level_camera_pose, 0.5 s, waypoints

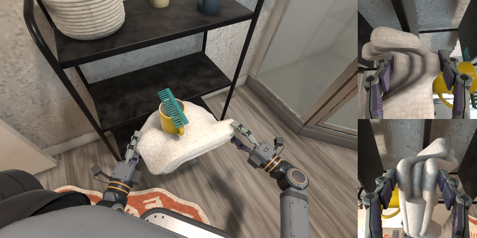R 194 551 346, -63 1 77, 1 100 0, 63. L -136 545 300, 22 5 98, 7 -100 3, 63. Head 19 54. Camera 1032, 0 81 59, 100 0 0
R548638337437501577501600500063 L466636325522505598507400503063 E500500

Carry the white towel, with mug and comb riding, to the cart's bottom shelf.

R549670337436500577500600500050 L466668325522504597506400502050 E499501
